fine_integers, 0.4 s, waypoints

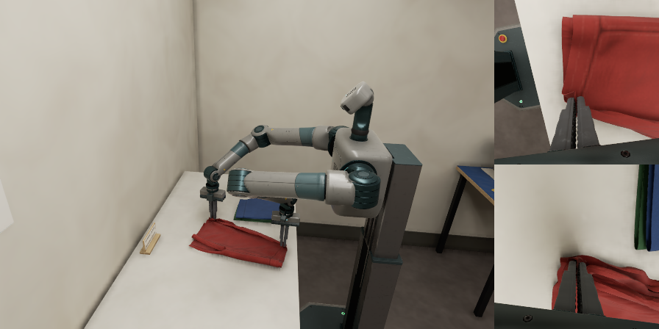R 686 -254 831, -1 1 -100, -98 21 1, 4. L 308 -65 840, 1 0 -100, 100 -3 1, 4. Base. Camera 374 1262 1869, 8 -90 -42, -99 -10 3
68617,-25369,83115,19707,-24444,-192,392,30773,-6520,83986,22525,21789,189,385,0,0,0

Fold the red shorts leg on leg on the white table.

68607,-25961,82440,19448,-24670,-16,2506,30667,-6397,83993,22566,21833,137,0,-3,-6,-5
